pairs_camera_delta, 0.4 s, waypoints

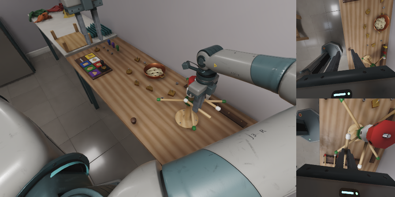R 218 43 701, 5 68 73, 76 -50 41, 11. L -226 -250 658, 5 68 73, 76 -50 41, 44. Base. Camera 803, -5 -67 -74

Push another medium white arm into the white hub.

R: position x=-104 y=-117 z=+71 rotation rx=+0.0 ry=-0.2 rz=+0.1 grip=-11 | L: position x=-1 y=+0 z=+1 rotation rx=+0.0 ry=+0.1 rz=-0.1
